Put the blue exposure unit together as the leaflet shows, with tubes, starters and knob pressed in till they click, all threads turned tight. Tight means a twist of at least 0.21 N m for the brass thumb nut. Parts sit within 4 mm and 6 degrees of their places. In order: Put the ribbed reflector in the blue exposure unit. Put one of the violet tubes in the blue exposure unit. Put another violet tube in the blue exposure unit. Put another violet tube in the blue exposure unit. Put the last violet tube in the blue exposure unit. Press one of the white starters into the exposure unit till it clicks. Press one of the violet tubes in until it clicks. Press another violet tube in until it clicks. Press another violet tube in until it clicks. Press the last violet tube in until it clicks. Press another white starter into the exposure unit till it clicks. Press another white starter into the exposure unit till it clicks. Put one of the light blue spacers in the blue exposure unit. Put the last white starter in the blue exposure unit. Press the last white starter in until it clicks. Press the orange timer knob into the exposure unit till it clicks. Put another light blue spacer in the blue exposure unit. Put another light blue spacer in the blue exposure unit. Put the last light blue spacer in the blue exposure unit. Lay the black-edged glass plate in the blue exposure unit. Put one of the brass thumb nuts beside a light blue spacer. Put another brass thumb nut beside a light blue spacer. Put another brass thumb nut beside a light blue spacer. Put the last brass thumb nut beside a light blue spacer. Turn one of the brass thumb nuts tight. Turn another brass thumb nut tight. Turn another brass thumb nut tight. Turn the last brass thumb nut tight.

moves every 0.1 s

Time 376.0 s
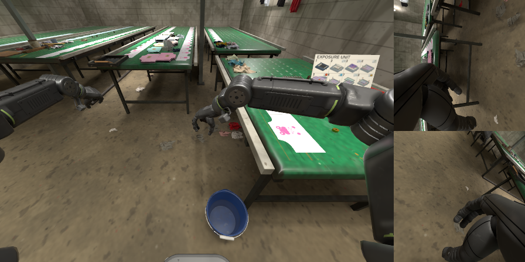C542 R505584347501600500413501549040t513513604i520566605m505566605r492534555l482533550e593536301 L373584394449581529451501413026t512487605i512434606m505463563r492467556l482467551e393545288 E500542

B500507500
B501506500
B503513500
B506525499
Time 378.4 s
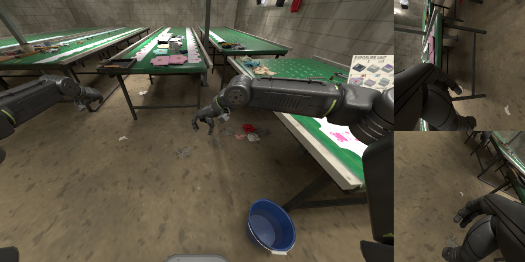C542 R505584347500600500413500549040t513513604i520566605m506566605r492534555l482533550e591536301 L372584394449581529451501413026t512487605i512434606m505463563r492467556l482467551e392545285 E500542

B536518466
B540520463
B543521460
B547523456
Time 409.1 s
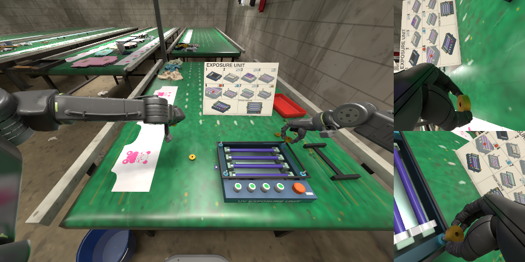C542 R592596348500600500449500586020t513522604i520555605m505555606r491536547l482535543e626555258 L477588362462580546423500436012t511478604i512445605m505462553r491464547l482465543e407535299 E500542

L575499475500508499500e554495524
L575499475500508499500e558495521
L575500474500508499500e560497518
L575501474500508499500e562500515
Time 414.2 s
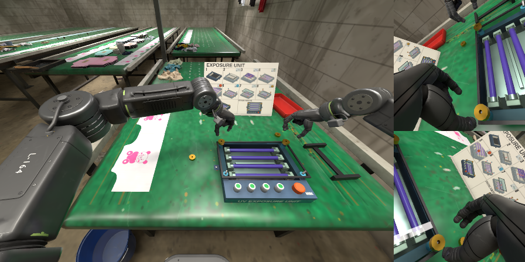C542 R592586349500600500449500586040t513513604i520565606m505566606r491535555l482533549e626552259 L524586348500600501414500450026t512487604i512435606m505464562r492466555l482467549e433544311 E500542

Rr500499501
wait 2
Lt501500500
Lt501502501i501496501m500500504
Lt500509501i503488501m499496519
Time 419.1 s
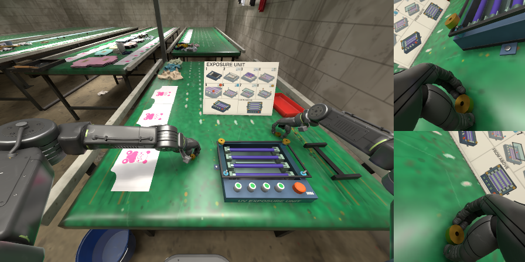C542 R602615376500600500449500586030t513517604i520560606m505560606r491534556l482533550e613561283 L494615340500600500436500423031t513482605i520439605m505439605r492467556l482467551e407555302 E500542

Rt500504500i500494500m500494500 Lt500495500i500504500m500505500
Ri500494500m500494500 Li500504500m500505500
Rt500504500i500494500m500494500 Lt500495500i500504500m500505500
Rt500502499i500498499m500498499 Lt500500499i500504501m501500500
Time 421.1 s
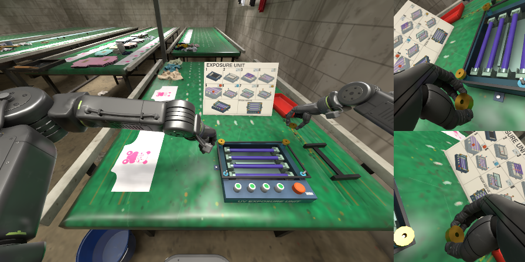C542 R599588358500600501446500584020t513521604i520553605m506554605r492534548l482534544e623553266 L509588326500600500436500423020t513476604i520443605m505445605r492466548l482466543e419539306 E500542

R485499424499494500500 L550510455r499499499l500499499e556497515
R485499423499493500500 L534521469e541507511
R485501423499493500500 L518525482
R484503424499493501500 L506518492
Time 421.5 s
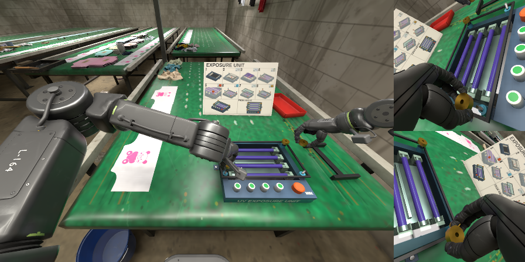C542 R594588333501600501440500580020t513521604i520553606m506554605r492535547l482535543e628554244 L523594315500600500436500423020t513476604i520443605m505445605r491465547l482465543e434539311 E500542

R487511435499494501500
R491522455
R495525475
R497518490
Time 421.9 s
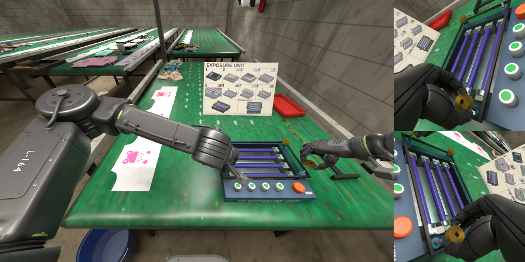C542 R592594316500600501436499577020t513521604i520553606m506554605r492535547l482535543e628555228 L524596314500600500436500423020t513476604i520443605m505445605r491465547l482465543e435541311 E500542

R498508496
L499499499
hold
hold
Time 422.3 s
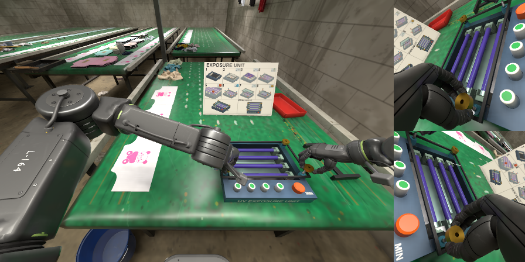C542 R591596315500600500436500577020t513521604i520553606m506554605r492535547l482535543e628555227 L524596314500600500436500423020t513476604i520443605m505445605r491465547l482465543e435541311 E500542

hold
hold
R499500499 L499500499
R499502499 L499503499
R499505499 L498505499
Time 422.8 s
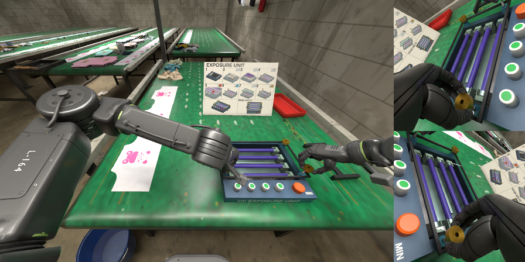C542 R591596315500600500436500577020t513521604i520553606m506554605r492535547l482535543e628555227 L524597314500600500436500423020t513476604i520443605m505445605r491465547l482465543e435541311 E500542

R499506499 L498506499
R499506499 L498506499t500487497i498508498m501506498r500499500
R499506499 L499506499
R499506499 L499506499
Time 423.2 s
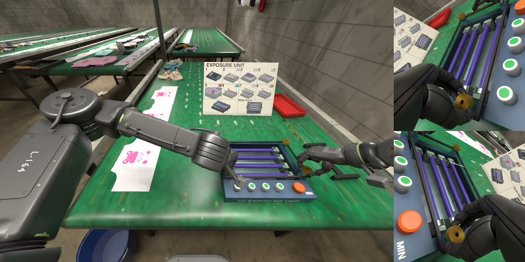C542 R591599315500600500436500577020t513521604i520553606m506554605r492535547l482535543e628555227 L524599314500600500436500423020t513477604i519443605m505445605r491464547l482465543e435542311 E500542

R499505499 L499505499
hold
Rt503515496r500501499
hold
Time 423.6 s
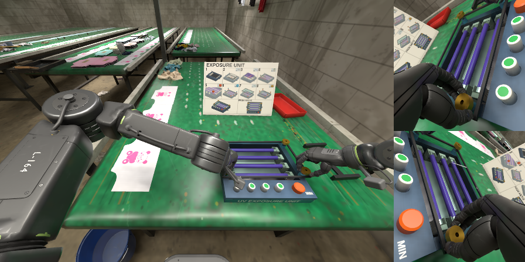C542 R591600315500600500436500577020t514521604i520553606m506554605r492536547l482535543e628555227 L524600314500600500436500423020t513477605i519443605m506445605r491464547l482465543e435543311 E500542

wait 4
L499500498
hold
hold
Rt501507499i499496499m500496499 Lt501493498i500504499m500503499
Rt499500500i500499500m500499500 L499499498t501500500i500501500m500501500
Rt500499500i500501500m500501500 Lt500501500i500499500m500499500
R499496498t500499500i500502500m500502500 L499497499t500502500i500498500m500499500
R499486498t501498500i500502500m500502500e500503501 L500486499t500502500i500498500m500498500
R499475499500499500500t500497500i500503500m500503500e500504503 L500474499t500503500i500498500m500497500e499483497
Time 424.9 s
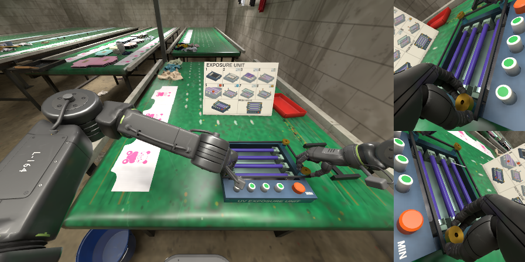C542 R591599315500600500436500577024t513519604i520556606m506557606r492536547l482535543e628555227 L524599314500600500436500423025t513479605i520441605m505442605r491464547l482465543e435542311 E500542

R499468499500494500500t500494500i500509500m500508500r500499503l500498502 L500469499500496500500t500507500i500494500m500493500r500500501l500501503e502473495
R499469499500489499500t499496500m500507499l500499502 L500475499500492500500i500496500m500494500r500502505e507469494
R500480499500482499500i500506499r500498506l501498505 L500494499500492500500m500496500r500501504l501502505e508482497
R500494499500478500500r500499504l501499503 L500512499l500500503e509497500
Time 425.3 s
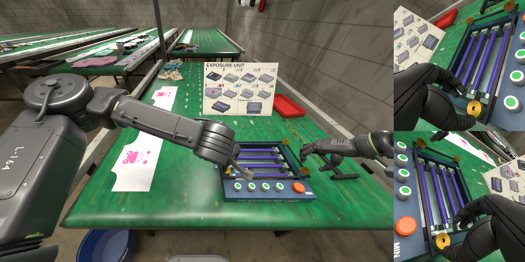C542 R591590315500600500430500571036t513515604i520564606m506563605r492535549l481534544e628556230 L524591314500600500440500420036t512484605i520436605m505436605r491465550l481466545e436534310 E500542

R500511499500482500500 L499516500r500500502l500500503
R499521499r500500502l500500501 L499511500
R499519499l500500501 Lr500500502
Rr500500502 L499500498r500500502
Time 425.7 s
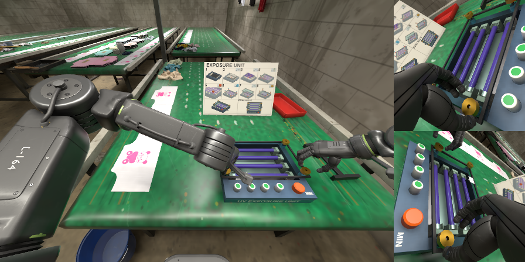C542 R592594315500600500418500557037t513514604i520564605m506564605r492534553l482533548e628556232 L524596314500600500443500418037t512485605i520436605m505436605r491466553l481466549e437535310 E500542

Rl500500501 Ll501500501
Rr500500502l500500501
Rl500500501 Lr500500501
Rl500500501 Ll500501501
R499504499t500501500i499499500m499499500 L499505500t500498500m500501500r500501501
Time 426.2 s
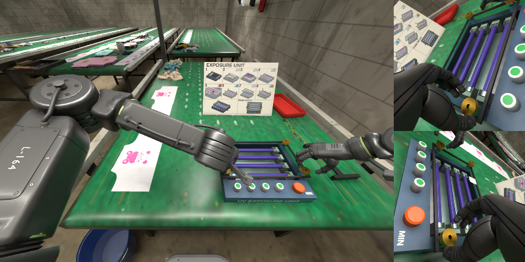C542 R592595315500600500418500557037t513514604i520564605m506564605r492534556l482533549e628556232 L524596314500600500443500418037t512485605i520436605m505436605r491466555l482467550e437535310 E500542

R499514500t500505499i499498500m499498500r500500499 L499514500500499500500t501493499i500503500m500503499r500501500l500501500
R501518498t500502500r499500500 L498518498t500498500i500502500m500502500r500500501
R506513495t500502500i500499500m500499500 L494513493t500496500m500502500
R512505497t500507499i500497500m500497499r500500499l501500499 L497506486t500492498i500504499m500504499r500500499l501499499
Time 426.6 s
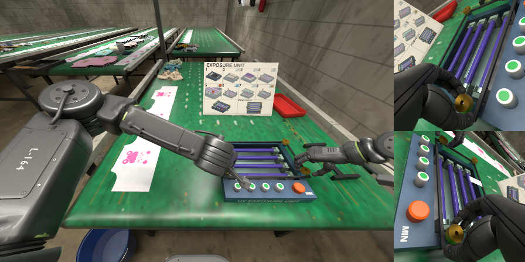C542 R592600314500600500418500557033t513517604i520563605m505563605r491534555l482533549e628556231 L524600314500600500443500418031t513482604i520438605m505438605r491466556l482467550e438538311 E500542

R518500507t500500501i500501500m501500500r501500500l501500501 L507501479t500499500i500501500m500501500r501500500l501500500e516494500
R510499516t500505500i500496500m500497500r500500499l501500500 L516500487t500502500m500502500r500501500e525486498
R492500520t501508498i499491499m500495499r500500498l500500498 L521500506i500503500m500507499r500500501l500500501e523487498
R478499512t501512497i499489499m500494499l500500498 L513500520i500501500m500508499e509494499
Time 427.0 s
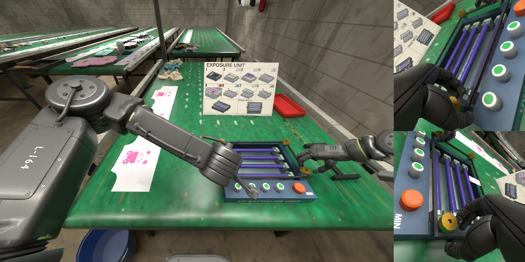C542 R595601318500600500418500557026t513522604i520561605m505560605r492534554l482533549e628555234 L528601311500600500443500418030t513481604i520439605m505438605r492467556l482467550e443535311 E500542

R474499498t500496500i500499500m500501500r500500501l500500501 L497499523m500503499e494498499
R477499485l500500501 L483499520500500499500m500500501
R479499477t502490502m500503501l500500502 L477499518m500499500
R487499473m500501501 L473499510t494498500
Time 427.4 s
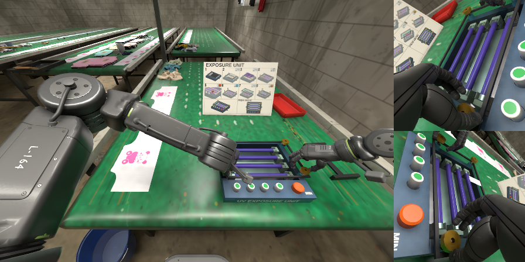C542 R588601316501600500418500557035t503512604i520560605m505560605r492534555l482533549e628555234 L525601318500600499443500418037t522490605i520440605m505440605r492466556l482467550e439535310 E500542

R504499472t510504501 L471500494t490491500
R518499483t507506500 L481500481t492489499
R523500499t502503500 L501500476t497496499
R522500514t500502500 L517499477t500499500
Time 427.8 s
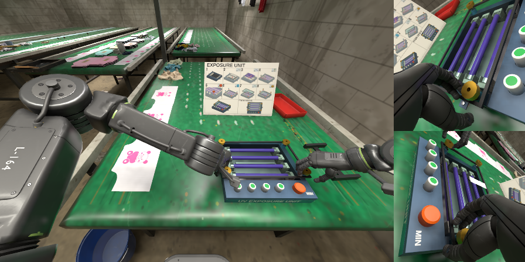C542 R592600310500600500418500557033t514517605i520560605m506563606r492534555l482533550e629556227 L520601315500600500444500417030t511480604i519437605m505440605r492466556l482467550e435535310 E500542

R522500523 L525500477t501501500e531498503
R512500525m499493499 L526500486e529498502
R493500522m499495499 L525500504t501501500i500508499e523500501
R478499512i498493500m500499500 L514499519i500502500m501508499
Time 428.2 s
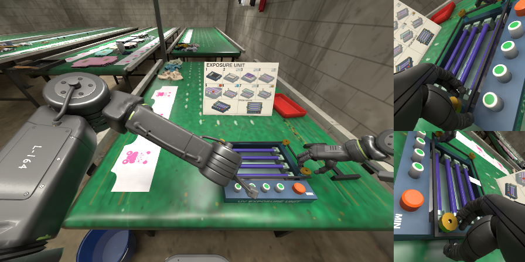C542 R595601318500600500418500557031t513517605i520562605m505560605r492534555l482533550e628555234 L528601311500600500443500418030t512481604i520440605m505438605r492466556l482467550e443534310 E500542

R474499498i500498500 L497499522m500502500
R477499486 L483500520i500498500
R479499478 L477500518i500499500
R488499475t506505500i500501500 L473500510t494497500
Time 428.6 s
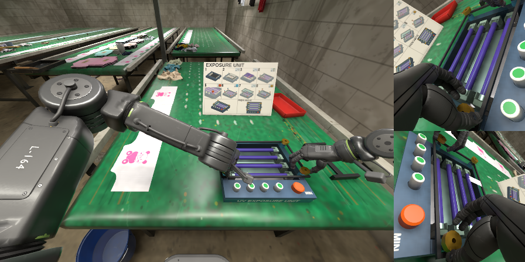C542 R588601316501600500418500557037t507511605i520560605m505560605r492534555l482533550e628555234 L525601318500600499443500418036t523488605i520440605m505440605r492466556l482467550e439535311 E500542

R504499474t508509500 L470500494t490493499
R518499483t504507499 L480500482t492489499
R523500499t500502500 L500499477t497496499
R522500514t499499500 L517499477t499499500e524496502
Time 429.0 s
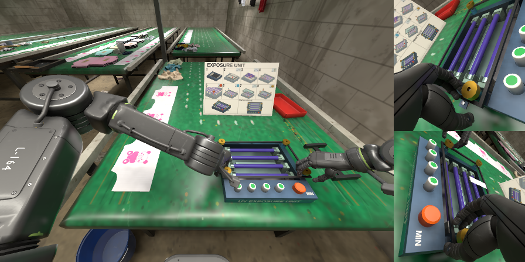C542 R592601310500600500418500557030t514520604i520561605m506563606r492534555l482533550e629555227 L520601315500600500444500417030t512481604i519437605m505440605r492466556l482467550e435535310 E500542

R522500523 L525500476t501501500
R512500524 L527500486i501508499
R493500522i499494499m499495498 L525500504i500508499
R478499512i499492499m500499499 L514499519i500502500m501508498
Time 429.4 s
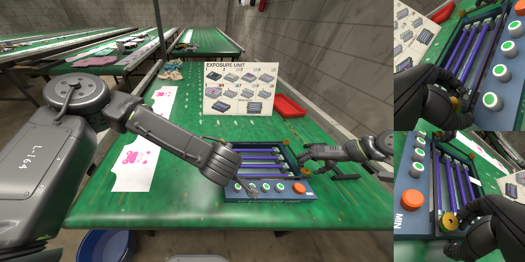C542 R595601318500600500418500557031t513518605i520562605m505560605r492534555l482533550e628555234 L528601311500600500443500418030t512482604i520440605m505438606r492466556l482467550e443535310 E500542

R474499499i499497500 L497500522m500502499
R477499486i499500500 L483500520i500499500
R479499478i500501501m500501501 L477500518i500499500
R488499474t506504500i500501500e498503479 L474500510t494497500e475498497
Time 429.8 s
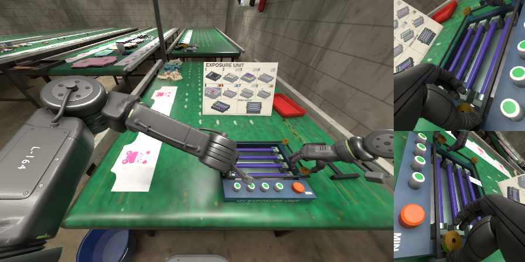C542 R588601316500600500418500557037t506511604i519560605m505560605r492534555l482533550e628555234 L525601318500600499443500418036t522489605i520440605m505440605r492466556l482467550e439536311 E500542

R504499473t508509500e497505472 L470500494t490492500m500499501e475496496
R518499484 L480500482t493489499e488495497
R523500500t501502500 L500499477t497496499
R522500514t499500500 L517499477t499500500
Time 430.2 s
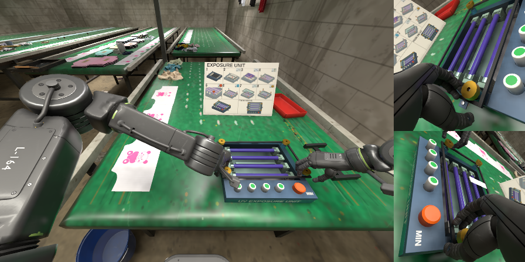C542 R592601310500600500418500557030t514519605i520560605m506563606r492534555l482533550e629556227 L520601315500600500444500417030t512480604i519437605m505439606r492466556l482467550e435535310 E500542

R522500523t499499500 L525500477t501502501
R512500524m499493498 L526500486i501508500
R493500522 L525500504t501501500i500508499m501506498
R478499512i499493499 L514500518i500502500m501508498
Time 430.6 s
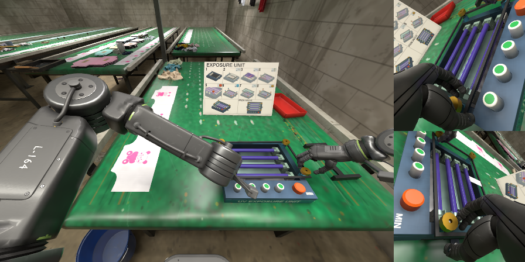C542 R595601318500600500418500557030t513518605i520562605m505560605r492534555l482533550e628556234 L527601311500600500443500418031t513482605i520440605m505437606r492466556l482467550e443535311 E500542

R474499499i500498500m500500501 L497500522m500503499e493501500
R477499486m500501501 L483500520m500500501
R479499478 L477499518t499499500i500499500m500499501
R488499474 L474499510t494497500m500499500
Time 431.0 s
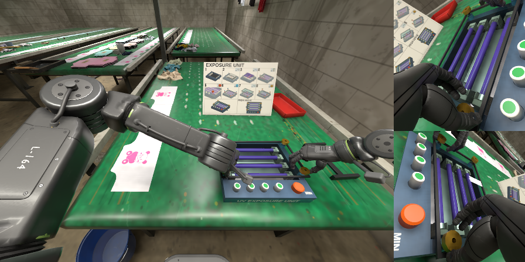C542 R588601316501600500418500557037t506511604i520560605m505561606r492534555l482533550e628555234 L525601318500600499443500418037t522489605i520440605m505440606r492466556l482467550e439536311 E500542

R504499473t508509500 L470500495t489492499
R518499483 L480500482t493489499
R523500499t501502500 L500500476t498496499
R522500514 L517499477t501500500e524497502
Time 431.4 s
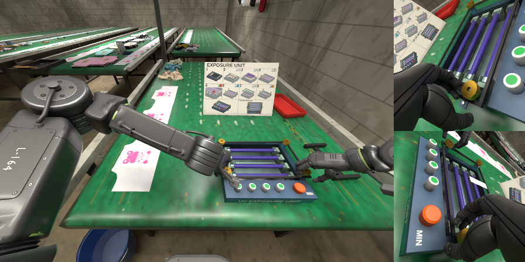C542 R591601310500600500418500557029t514519605i520560605m505561606r492534555l482533550e629555227 L519601315501600500443500418029t511481604i520439605m505439605r492466556l482467550e435536310 E500542

R522500524t499499500m499497499 L526500477e532497503
R512500525 L527500486i501509499
R493500523m499494498 L525500504i500508499m501505499
R478499512i499493499m500499500 L514500518i500502500m501508499
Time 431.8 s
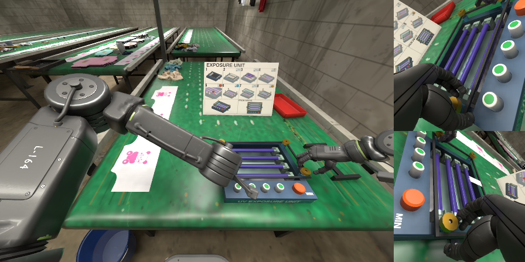C542 R595601318500600500418500557030t513518605i520562606m505560605r492534555l482533550e628555234 L528601311500600500443500418030t513482604i520440605m505438605r492466556l482467550e443535311 E500542

R474499498i499497499 L497499522i500499500m500503500
R477499486i500499500 L483499520m500501500
R479499478i500501500 L477499518m500499500
R488499474t506504500 L473500510t494497500
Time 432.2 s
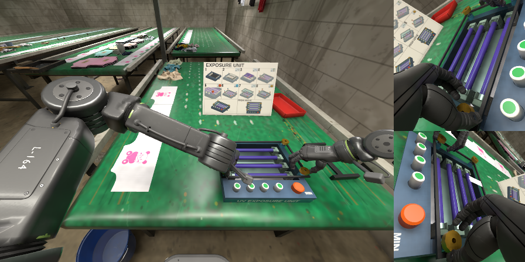C542 R588601316500600500418500557036t506511604i520559605m505560605r492534555l482533550e628555234 L525601318500600499443500418036t522489605i520439605m505440605r492466556l482467550e439536311 E500542

R504499473t509509500e497504472 L470500495t490493499e475497496
R518499484 L480501482t493489499e488495497
R523500500t501502500 L500500477t497496499
R522500514 L517499477t499499500
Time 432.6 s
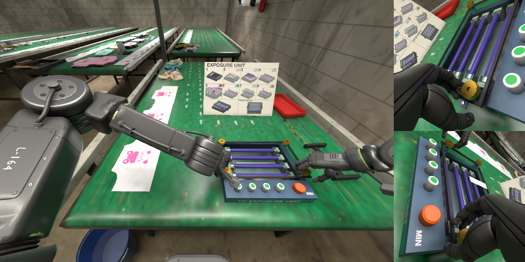C542 R592601310500600500418500557030t514519604i520560605m506563606r492534555l482533550e629556227 L520601315500600500444500417030t512481604i520437605m506440605r492466556l482467550e435535310 E500542

R522500523t499499500 L526500476t500501500
R512500524t499499500m499493498 L527500486i500508499
R493500522 L525500504i500508499
R478499512i499493500m500499500 L514500518i500502500m500507499
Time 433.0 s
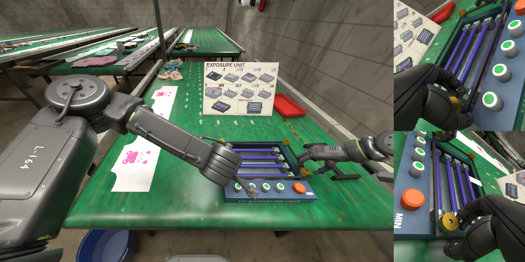C542 R595601318500600500418500557030t513518605i520562605m505560605r492534555l482533550e628555234 L528601311500600500443500418030t512481604i520440605m505438605r492466556l482467550e443536311 E500542

R474499499 L497500522m500503500e492501500
R477499486i500499500 L483500520m500501500e481499499
R479499478i500501500m500501500 L477499519i500499500m500499500
R482499479 L478500517t494497500
